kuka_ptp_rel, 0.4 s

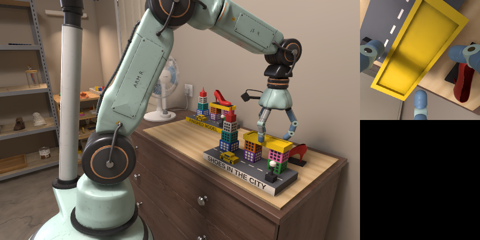R joints 21 11 94 4 67 -24, 429 -157 1023, -2 1 -100, 100 3 -2, 79, tips 0 -53 147, 38 23 146, -39 23 146. Torso joints 199. Base. Camera -187 -481 1275, 58 76 -30, 79 -61 -1

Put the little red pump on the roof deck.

PTP_REL {A1 0.26, A2 0.98, A3 -6.43, A4 -0.13, A5 5.28, A6 -21.18}
GRIP(66.2)
SET_thumb({thumb_x 0.0, thumb_y 15.1, thumb_z -0.3})
SET_index({index_x -11.9, index_y -7.7, index_z 0.3})
SET_middle({middle_x 11.0, middle_y -7.4, middle_z 0.2})
